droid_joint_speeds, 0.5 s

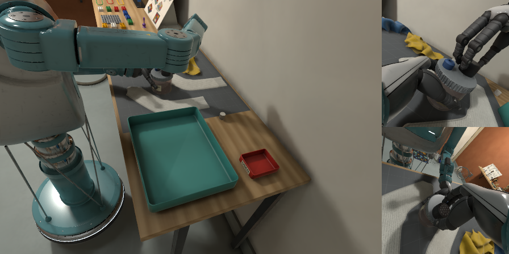R joints 90 21 -91 66 121 -78 -82, 504 -66 120, 0 -1 -100, -53 85 -1, 49, tips 16 15 124, 22 79 126, 4 79 125. L joints 11 7 -38 102 -18 -31 103, 496 -40 43, 39 -84 -37, -91 -42 0, 85, tips 15 5 125, 22 -95 125, 4 -96 125. Torso joints 302. Base. Camera 50 -762 600, 49 52 -70, 80 -59 11

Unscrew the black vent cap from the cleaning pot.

[0.39, 0.41, -0.60, 0.99, -0.80, 1.25, 2.31, 0.49, 0.000, 0.003, 0.000, 0.000, -0.005, 0.000, 0.000, 0.000, 0.000, 0.00, 0.00, 0.00, 0.01, 0.00, -0.01, 0.00, 0.26, 0.000, 0.000, 0.000, 0.000, 0.000, 0.000, 0.000, 0.000, 0.000, -0.002, 0.000, 0.000, 0.000]
